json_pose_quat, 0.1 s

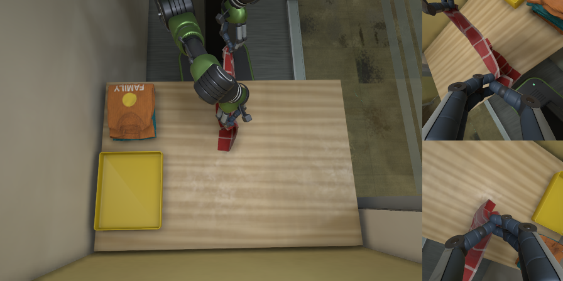R 579 -74 271, 24 -4 -97, 38 -91 14, 0, tips 0 -4 141, 12 4 144, -12 5 144. L 326 -25 278, 53 -8 -84, -69 -61 -38, 0, tips 0 3 141, 12 -5 145, -12 -2 143. Base. Camera 820 -185 1093, -22 5 -97, 16 99 1
{"right": {"position": [0.579, -0.074, 0.271], "rotation": [0.046, 0.971, 0.203, 0.117], "gripper": 0.000, "thumb": [0.000, -0.004, 0.141], "index": [0.012, 0.004, 0.144], "middle": [-0.012, 0.005, 0.144]}, "left": {"position": [0.326, -0.025, 0.278], "rotation": [0.086, -0.857, 0.431, -0.268], "gripper": 0.000, "thumb": [0.000, 0.003, 0.141], "index": [0.012, -0.005, 0.145], "middle": [-0.012, -0.002, 0.143]}, "base": [0.000, 0.000, 0.000]}

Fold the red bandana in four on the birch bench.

{"right": {"position": [0.582, -0.055, 0.257], "rotation": [0.032, 0.974, 0.203, 0.093], "thumb": [0.000, 0.010, 0.134], "index": [0.012, -0.007, 0.138], "middle": [-0.012, -0.008, 0.138]}, "left": {"position": [0.329, -0.007, 0.263], "rotation": [0.085, -0.861, 0.435, -0.250], "thumb": [0.000, -0.009, 0.134], "index": [0.012, 0.009, 0.138], "middle": [-0.012, 0.008, 0.138]}}
